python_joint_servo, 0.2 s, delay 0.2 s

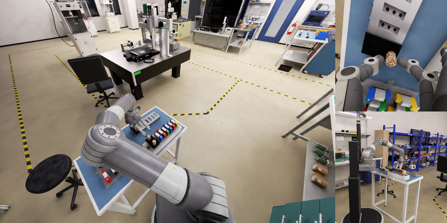R joints -70 61 -62 88 35 78 97, 583 322 79, 0 0 -100, -55 -84 0, 28, tips 0 -27 176, 30 108 170, 0 24 178, -30 108 170. Torso joints 797. Base. Camera 20 146 811, 69 -10 -72, -14 -99 0
arm.servo_j([-1.215, 1.072, -1.074, 1.539, 0.617, 1.367, 1.692])
arm.gripper.move(0.028)
arm.move_thumb(0.000, -0.027, 0.176)
arm.move_index(0.030, 0.108, 0.170)
arm.move_middle(0.000, 0.024, 0.178)
arm.move_ring(-0.030, 0.108, 0.170)
torso.move(0.797)
base.move(0.000, 0.000, 0.000)

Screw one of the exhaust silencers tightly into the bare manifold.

arm.servo_j([-1.118, 0.947, -0.870, 1.537, 0.459, 1.228, 0.977])
arm.gripper.move(0.029)
arm.move_index(0.030, 0.124, 0.157)
arm.move_middle(0.000, 0.025, 0.178)
arm.move_ring(-0.030, 0.124, 0.157)
torso.move(0.795)
